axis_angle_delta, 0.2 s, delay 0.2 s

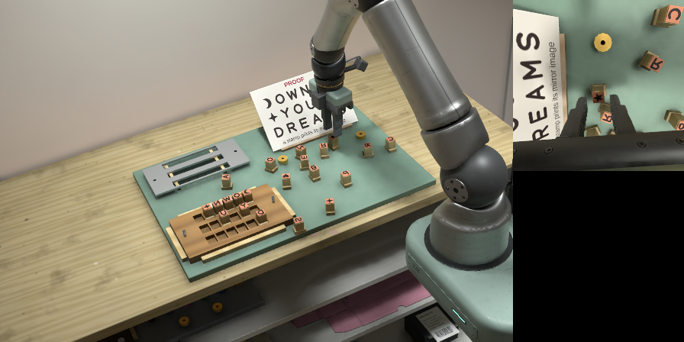R 75 -482 76, 0 0 -100, -15 99 0, 30. Base. Camera 726 836 1107, -25 -75 -61, -91 40 -12

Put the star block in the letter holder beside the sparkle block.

position: 0.0 0.0 -2.6
